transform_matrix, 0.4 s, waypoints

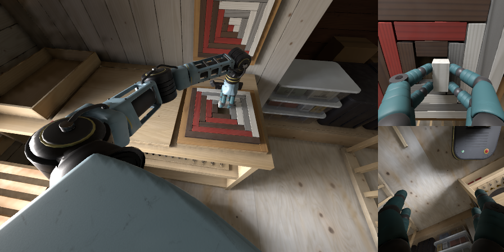R 310 -350 210, 0 0 -100, 0 100 0, 112, tips 19 -66 131, 19 66 131, -19 66 131, -19 -66 131. L 601 197 66, 0 0 -100, 86 52 0, 24, tips 18 20 131, 19 -20 131, -19 -20 131, -19 20 131. Base. Head 38 55. Camera 113 46 553, 45 35 -82, 61 -79 0
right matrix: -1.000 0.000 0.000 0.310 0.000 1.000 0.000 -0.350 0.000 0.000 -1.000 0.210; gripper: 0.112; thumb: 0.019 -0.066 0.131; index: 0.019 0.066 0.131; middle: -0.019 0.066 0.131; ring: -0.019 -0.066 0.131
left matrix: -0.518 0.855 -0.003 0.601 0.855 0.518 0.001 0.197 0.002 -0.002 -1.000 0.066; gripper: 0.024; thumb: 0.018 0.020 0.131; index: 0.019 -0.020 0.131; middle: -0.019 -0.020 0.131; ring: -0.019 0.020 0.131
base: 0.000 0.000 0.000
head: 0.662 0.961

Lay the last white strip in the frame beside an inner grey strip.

right matrix: -1.000 -0.001 0.001 0.310 -0.001 1.000 -0.001 -0.350 -0.001 -0.001 -1.000 0.210
left matrix: -0.518 0.856 -0.002 0.600 0.856 0.518 0.001 0.197 0.002 -0.001 -1.000 0.054; gripper: 0.009; thumb: 0.018 0.009 0.127; index: 0.019 -0.002 0.124; middle: -0.019 -0.004 0.125; ring: -0.019 0.004 0.125
base: 0.000 0.000 0.001
head: 0.660 0.960
